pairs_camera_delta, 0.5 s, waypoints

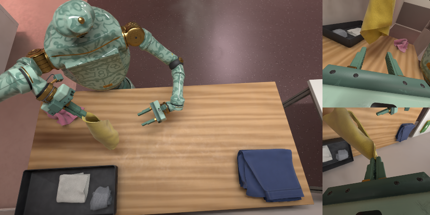R -302 25 689, 60 54 59, 79 -53 -31, 3. L -104 63 977, -91 42 0, -40 -86 33, 51. Base. Camera 1108, 0 -36 -93

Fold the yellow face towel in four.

R: position x=-2 y=+1 z=+1 rotation rx=+13.6 ry=+6.6 rz=-9.4 grip=-3 | L: position x=+0 y=+0 z=+0
